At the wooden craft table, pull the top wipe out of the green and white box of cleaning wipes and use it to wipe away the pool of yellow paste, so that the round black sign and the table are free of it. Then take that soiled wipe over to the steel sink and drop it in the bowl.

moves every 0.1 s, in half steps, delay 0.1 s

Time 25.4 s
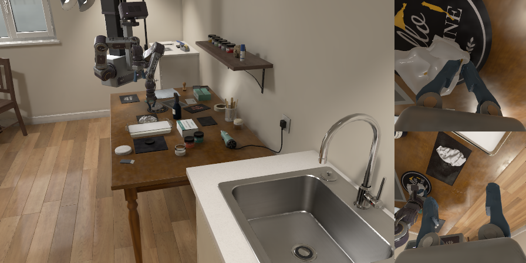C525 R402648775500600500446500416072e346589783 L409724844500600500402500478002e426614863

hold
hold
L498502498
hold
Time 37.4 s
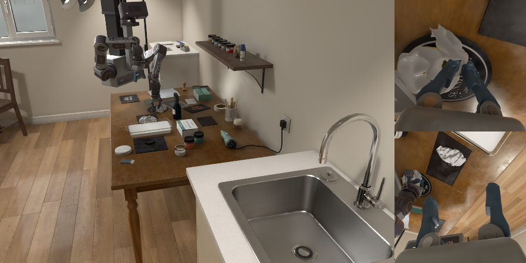C525 R402648775500600500446500416072e345589783 L419723833500600500402500479002e430617864

hold
L496502504
L494504506
L490504506
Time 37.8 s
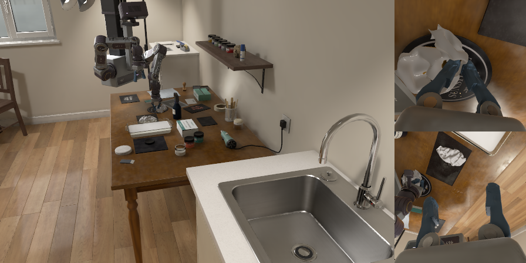C525 R402648775500600500446500416072e345589783 L419723833500600500402500479002e430617864

L488504502
L490504496
L492504492
L498504490
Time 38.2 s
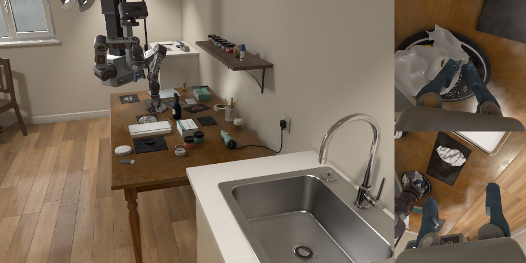C525 R402648775500600500446500416072e345589783 L418723833500600500402500479002e429617864

L502502490
L508502494
L510500500
L510500506
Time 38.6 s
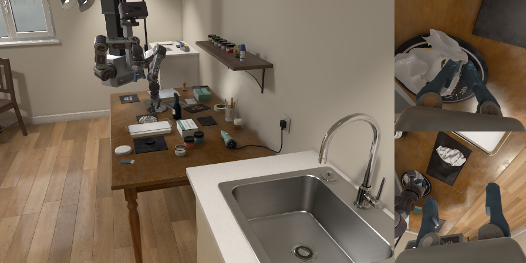C525 R402648775500600500446500416072e345589783 L418724832500600500402500479002e429618863

L508500510
L502500512
L496500514e508502506
L490500510
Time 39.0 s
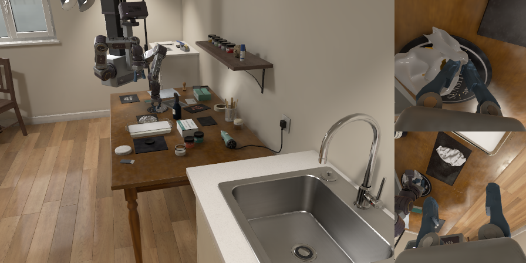C525 R402648775500600500446500416072e345589783 L419724833500600500402500479002e430618864

L486500504
L486502496
L488502490
L494502488
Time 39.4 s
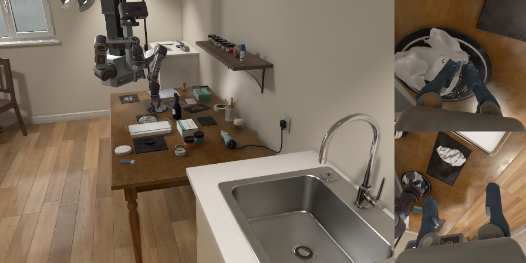C525 R402648775500600500446500416072e345589783 L417724834500600500402500479002e430618864

L502500488
L510500492
L514500498
L514500506
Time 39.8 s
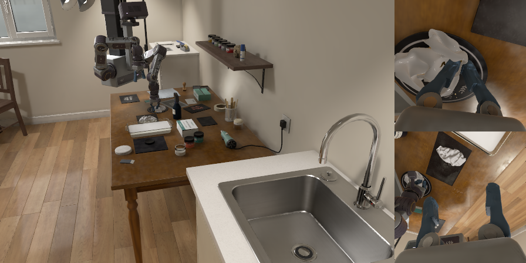C525 R402648775500600500446500416072e345589783 L417724832500600500402500479002e429618863

L510500512
L502500516
L494500516
L486500512
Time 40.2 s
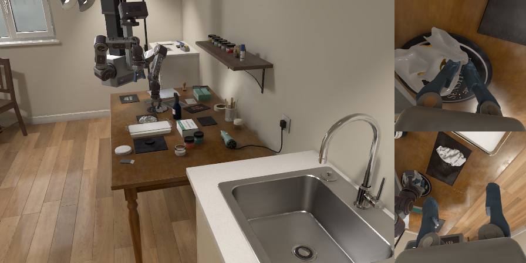C525 R402647775500600500446500416072e345589783 L419724833500600500402500479002e430618864

L482500504
L482500496
L486500488
hold
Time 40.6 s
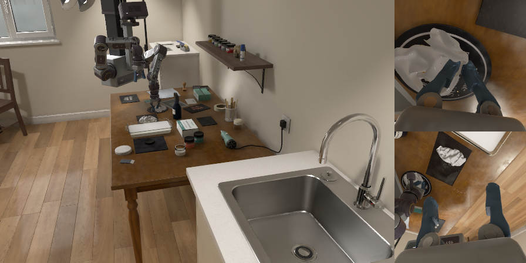C525 R402648775500600500446500416072e345589783 L417724835500600500402500479002e430618864

hold
hold
hold
hold
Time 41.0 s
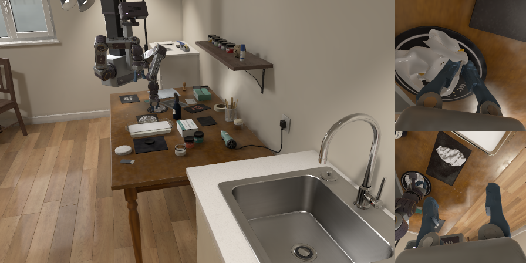C525 R402648775500600500446500416072e345589783 L416724833500600500402500479002e429618863

hold
hold
hold
L500498500
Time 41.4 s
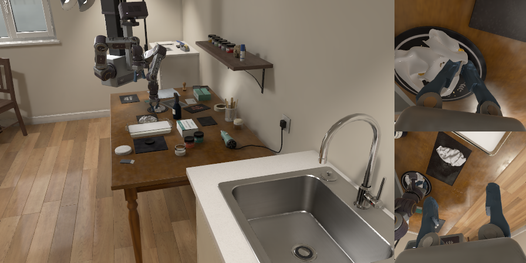C525 R402648775500600500446500416072e345589783 L416724833500600500402500479002e429618863

L506478502
L514452506
L526418512
L536396520500498500500
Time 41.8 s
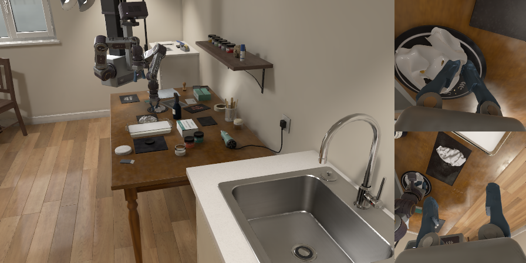C525 R402648775500600500446500416072e345589783 L416721834500600500402500479002e429616865

L544382530
L550380540
L557386551500500500500
L559396563
